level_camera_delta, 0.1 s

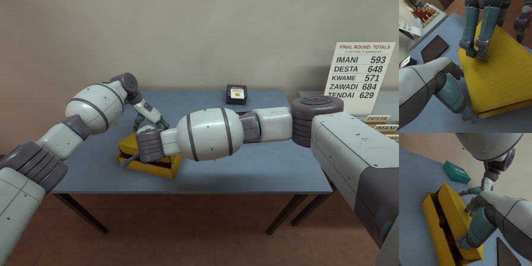R -189 624 494, 7 97 22, -43 -17 89, 80, tips 21 9 153, 30 110 154, 6 109 154. L -240 672 638, -21 98 3, -97 -21 12, 114, tips 22 10 153, 30 -125 155, 6 -125 154. Base. Head -10 47. Camera 750, 0 73 68, 100 0 0

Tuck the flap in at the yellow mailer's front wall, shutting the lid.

R498510496511499497485t498507501i500499500m500500500 L500503498500500499485t505496501i501499500m500500500 B500500500
